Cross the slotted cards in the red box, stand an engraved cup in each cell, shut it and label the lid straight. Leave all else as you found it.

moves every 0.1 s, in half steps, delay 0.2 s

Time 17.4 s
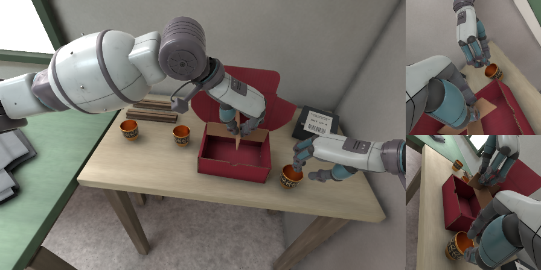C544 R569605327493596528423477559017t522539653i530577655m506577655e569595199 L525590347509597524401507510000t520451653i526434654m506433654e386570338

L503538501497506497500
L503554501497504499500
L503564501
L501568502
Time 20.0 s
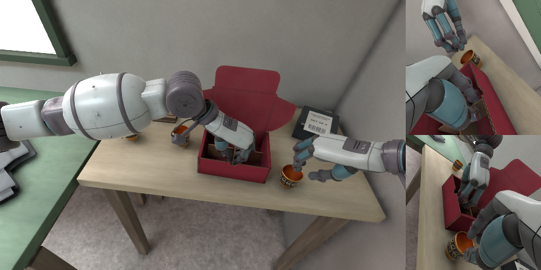C544 R569605327493596528423477559017t522539653i530577655m506577655e569595199 L525618347513598517402509519000t522451653i533435654m506433654e382579331

hold
hold
R502514499 Lt502485495i498509496m500505498
R502528499 L502500499t500499500i500501500m500501500
R502540499 Lt500501500i500499500m500499500
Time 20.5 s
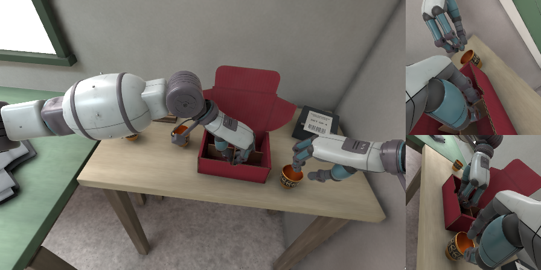C544 R569606328493596528423477559017t522539653i530577655m506577655e569595199 L525618347513598517402509519000t522451653i533435654m506433654e382579331

R501540502t500502500i500497500m500498500
R500534500t500505500i500494500m500494500 Lt500500499i500499499m500499499
R500522500t500505500i500494500 Li500499500m500499500
R500510500t500505500i500494500m500494500 L500498500t500504500i501495500m500495500
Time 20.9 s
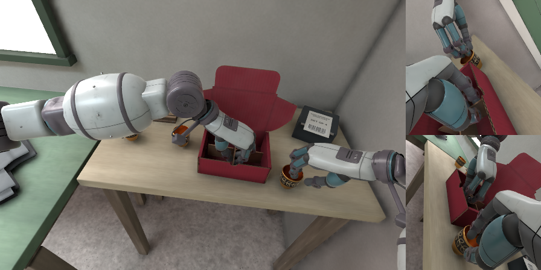C544 R569613328493596528423477559015t522540653i530575655m506576655e567596198 L525618347512598517402509519001t521454653i533433655m506431654e383579331

Rt500505500i500494500m500494500 L500494500t500509500i499489500m500492500
Rt499500500m500499500 L500488500t500508500i498491500m500494500
Rt501511496i500492496m500497497 L498480501t500504500i497495500
Rt502523491i500486494m500494496 L496466502499500498500
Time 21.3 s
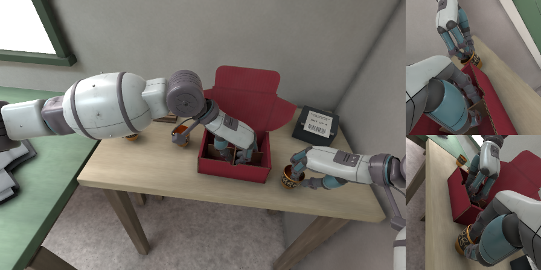C544 R569615327493596528423477559005t522544654i530569656m506569656e566597197 L525617347512598517402509519014t521459653i533425654m506425654e383578331

R500498500t504531487i499483492m501490495 L491452504499502498500
R500484500 L473444512497506497500
R498468501503500501500i499482492m501489495 L451444522494512496500
R493442505505500502500e504496509 L426456535492518497500
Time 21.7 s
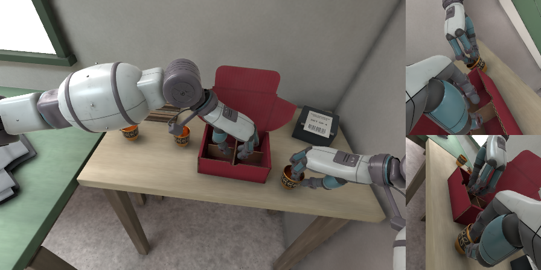C544 R569615327493596528423477559001t521547652i529567654m506570654e566597197 L524609347514598517403510520018t521462653i530423654m506424654e382576333

R484420509507500501500t504527489e505496515 L409468542494524496500
R471412517510502498500 L401480548497526497500
R454422525511502495500 L399492549497528497500
R437440530510502493500 L401502553496528495500
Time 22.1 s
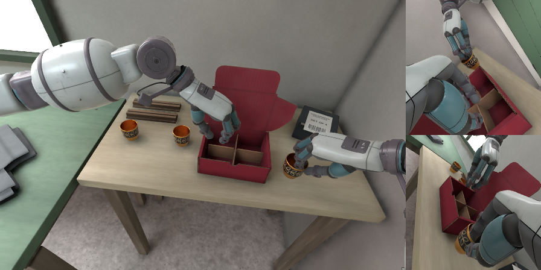C544 R567602329492594532423474558001t521547652i529567654m507569654e567596199 L509600354518598511406514533018t521461653i530423654m506424654e370569336

R422458532507502490500 L405512557498524495500
R408482534500502489500e482512539 L413524560499520492500e450492485
R397496535494500487500e478514549 L423528558498514490500e460498485
R392510533491498489500e476512559 L445524549496508491500e475504487
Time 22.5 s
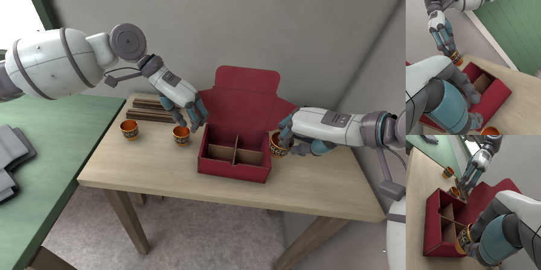C544 R553591335499593537423476559001t521547652i529567654m507569654e567596204 L489601365523597506414518549018t521461653i530423654m506424654e356566334

R391520531485498491500e474512564 L468518532497502493500e487506490
R396524527481496496500e472508569 L489510514
R405522523479494498500e471504568 L498502505500500500500
R428518515483494501500e477504552 L500500500
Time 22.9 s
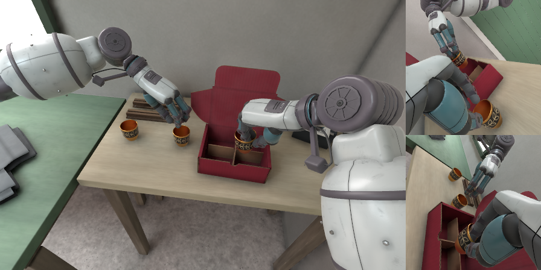C544 R531593342506596529421487560001t521547652i529567654m507569654e562599216 L479606373530595503418524552018t521461653i530423654m506424654e350566331

R453512508488496503500
R479506503
R494500501498500501500
hold
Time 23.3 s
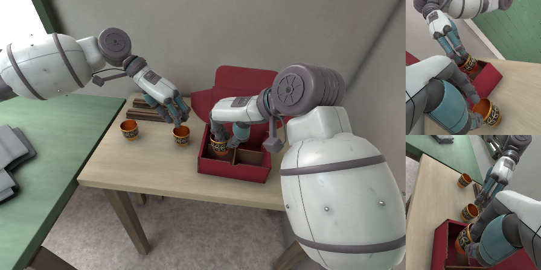C544 R518597344505598518419494558001t521547652i529567654m507569654e557599227 L479606374530595503418524553018t521461653i530423654m506424654e350566331

hold
R502504499503500503500
R504512498505500507500
R505528498506498508500
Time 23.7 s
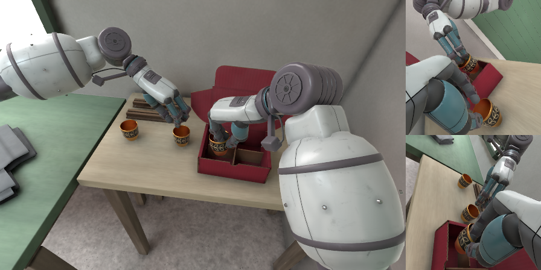C544 R518597344505598518419494558001t521547652i529567654m507569654e557599228 L479606374530595503418524553018t521461653i530423654m506424654e350566331

R505540498508498508500
R504552498
R500554500
R498546501
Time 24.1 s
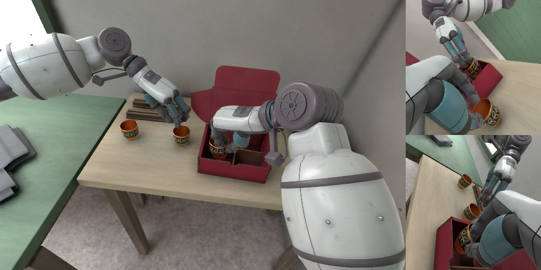C544 R518603344500597522419487557001t521547652i529567654m507569654e555602222 L479606374530595503418524553018t521461653i530423654m506424654e350566331

R498536501 L500502500
R500522500 L500514500
R500512500t503521492i500486494m500492496 L500528500
Rt501507498i500495498m500497499 L498540501
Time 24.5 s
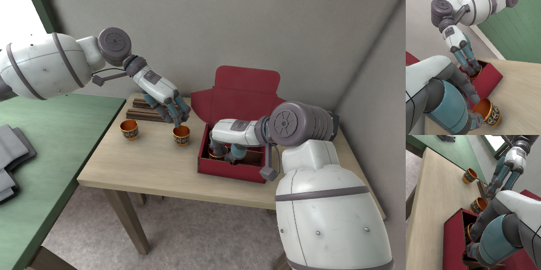C544 R518612344500597522419487557001t521547652i529567654m507569654e553604218 L479606374530595503418524553018t521461653i530423654m506424654e350566331

R500502500t500499500i500501500m500501500 L498542501i499501500m500501500
L500534500t500496500i499504500m500504500
R498500501i500501500m500501500 L500520500
Rt500499500m500501500 L500510500i500505500m500504500
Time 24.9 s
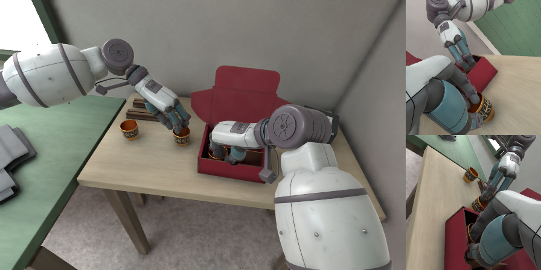C544 R518614344500597523419487557004t521545653i528569655m507570655e553604217 L479614374530595503418524553017t521461653i530423654m506424654e350569329

R496500502t500497500i500502500m500503500 Lt500497500i500505500m500504500
Rt500496500i500504500m500505500 Li500505500m500504500
R498498501m500504500 Lt500497500i500505500m500505500
R500492500i500502500m500501500e495502504 Lt500502500i500505500m500499500
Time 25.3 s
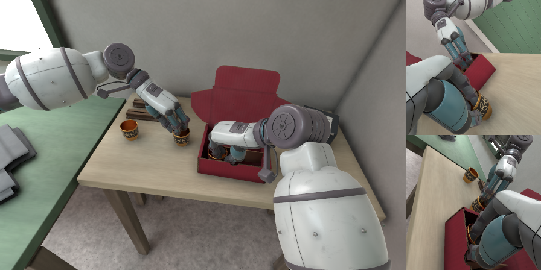C544 R518614345500597523419487557008t521543653i528571655m507572655e553604218 L479616374530595503418524553008t522457653i529429655m506429654e351570329

R500482500i500502500m500501500 L500498500t500496499i500503499m500501499
R503464501t500499500i501503500 L500486500t502483495i500509496m500504498
R509450500501502502500m499502500 L499468498501498502500t503472490i500514493m501509496
R528440499506502504500m499501500 L501442488498492505500t503471488i500517492m501510495
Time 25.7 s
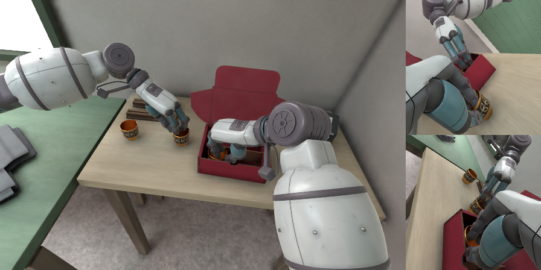C544 R518611345500597523419487557013t521541653i528574655m507575655e552605218 L479615374529596503418524553006t521457653i529433655m506430654e351570329

R550440495511504506500t500499501 L506422473494486507500i499518492m501511495e480464513
R575438495517504508500 L520416461493478510500t503473489
R588438496517504510500e523488479 L534424454494474511500
R597438501517504510500e525488487 L554442454495470509500
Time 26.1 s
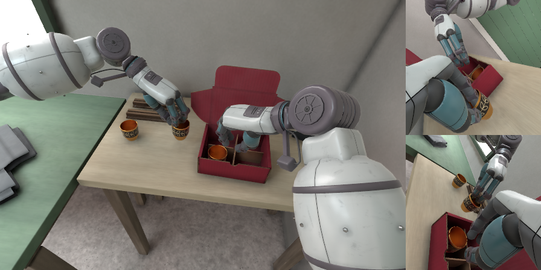C544 R525598345498596528421481558016t521540653i529576655m506577655e556602219 L480603370526597503414522546001t522454652i530433654m507431654e348566331

R596436510517502510500e525484498 L572456459496470506500
R596436519517500508500 L588474466498468505500
R590436526514498507500 L599488471500466504500
R586438536509494505500 L606504477502466504500
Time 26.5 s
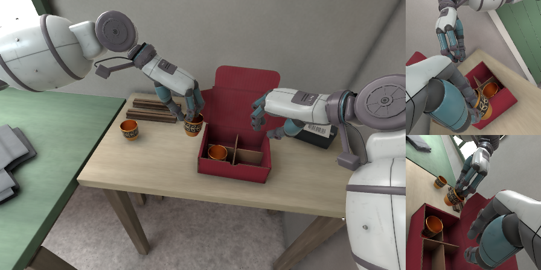C544 R544585346491591540423468556016t521540653i529576655m506577655e562599216 L492591361519598505405517526001t521454652i529433654m507432654e351561335

R578442548506492504500 L606510483503464503500
R565456563503488501500 L604518489506464504500
R550472574499486498500 L602522492508464503500
R534490586496484495500 L595524497509464505500
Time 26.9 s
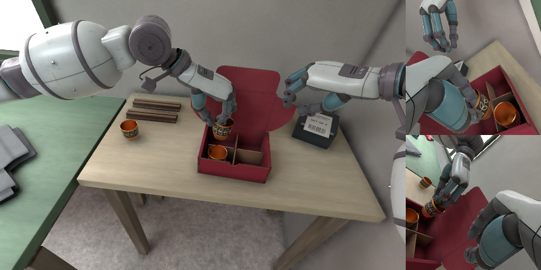C544 R561573354486588545422462550016t521540653i529576655m506577655e569591225 L513592357513599510401513502001t521454652i529433654m507432654e368564338

R519508592492484492500 L585522499509466505500
R505530596491482491500 L562516501508474503500
R495548598491484491500 L538512501505482502500
R485562594491486491500 L516506502
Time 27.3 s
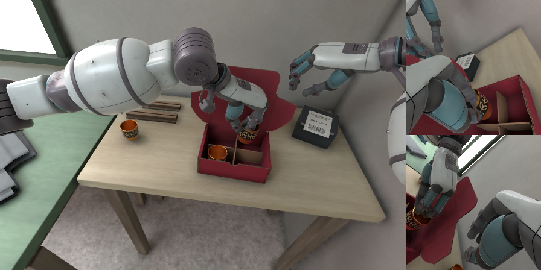C544 R567572372483590540416466541016t521540653i529576655m506577655e572579245 L532596357506598517403510478001t521454652i529433654m507432654e389570338

R479572590492488488500
R476580583495490489500
R475584577495492489500
R476586570496494491500
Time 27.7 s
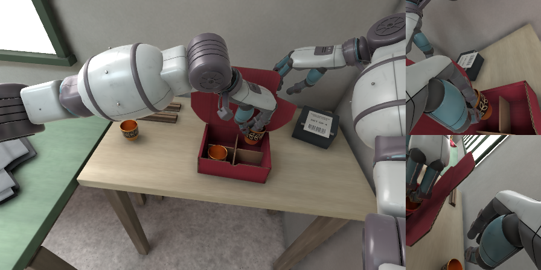C544 R565585391484593533410473533016t521540653i529576655m506577655e567569265 L535597357505598519404510473001t521454652i529433654m507432654e396572336

R479580562499496492500
R483564545499496494500
R489542529499498494500
R493520514
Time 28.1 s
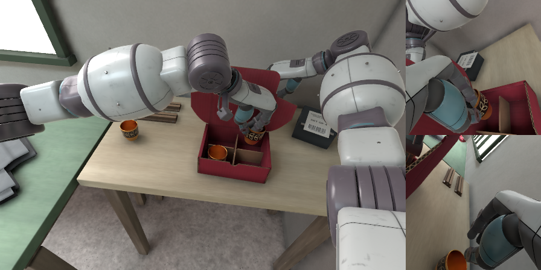C544 R560602404486595529407477529016t521540653i529576655m506577655e558561280 L535597357505598519404510473001t521454652i529433654m507432654e396572336

R497508503
hold
hold
R500516500 L500506504502500499500
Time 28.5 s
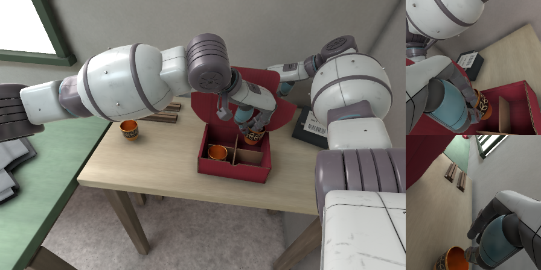C544 R559606407488595529406480528016t521540653i529576655m506577655e554558285 L535597357505598519404510473001t521454652i529433654m507432654e396572336

R500530500501502497500 L501514506
R499542498 L501530506504498500500
R500540500t501503500i501498500m500498500 L503540507
R500532500t501506500i501495500m500495500 L502550504504500498500
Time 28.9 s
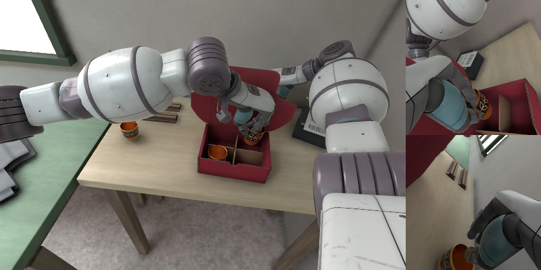C544 R559610407489595529406481529016t521540653i529576655m506577655e554559284 L535599358505598520404510473001t521454652i529433654m507432654e396573336

R500522500t500506500i500495500m500495500 L501552502
R500512500t500506500i500495500m500495500 L500548500
Rt500505500i500495500m500495500 L500532500
Rt500505500i500495500m500495500 L500520500
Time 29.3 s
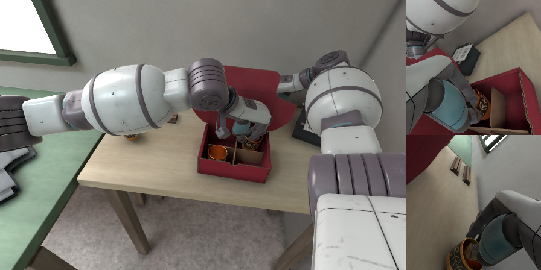C544 R559616407489595530406480529006t521545654i530572655m506572655e553560285 L535610359505597522404511473001t521454652i529433654m507432654e395577333

Rt500504500i500494500m500495500 L500514500t503480493i500514495m500508497
Rt501511496i499493497m500498498 L500506500t501493498i500505498m500503499
Rt502522491i499487494m500495496 Lt500501500i500499500m500499500
Rt504530486i499482491m500492495
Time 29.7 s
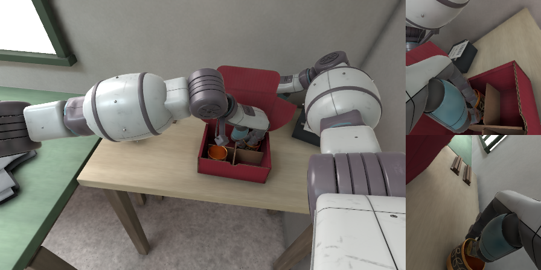C544 R559616407489595530406481529000t521548654i530568656m506567655e552560285 L535614359505597522404512473001t521454652i529433654m506432654e394579331

Rt504528487 Li500499500m500499500
Ri499480491m501490495 Lt500500499m500499500
Rt504527488m501490496 Lt500502500i500497500m500496500
Rm501491496 Lt500503500i500496500m500495500
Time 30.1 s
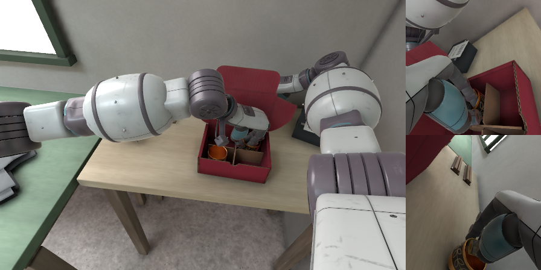C544 R559616407490595530406481529000t521551652i530567654m505567654e552560285 L535614359506597522404512473005t521456653i529431654m507431654e394579331

hold
hold
R500498500 Li501498500m500499500
R500486500 Li501498500
